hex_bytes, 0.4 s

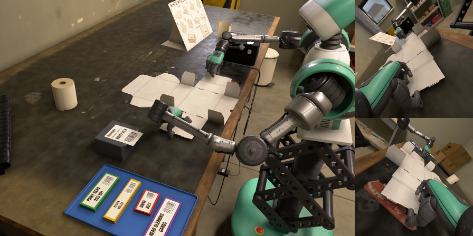R 237 737 1401, -10 98 -19, -45 -22 -87, 27, tips 18 17 107, 17 74 107, 6 44 74, -10 40 66, -21 39 59. L 31 737 941, 7 98 18, -37 20 -91, 27, tips 18 -17 108, 16 -74 107, 6 -44 74, -10 -40 66, -22 -39 60. Base. Camera 748, 3 59 81, 100 -5 0

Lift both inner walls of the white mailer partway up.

80F94466E800800800E927FA8197F78008008008008008008008008008008008008026BB66C800800800CD27FE7E67F4800800800800800800800800800800800800800800800
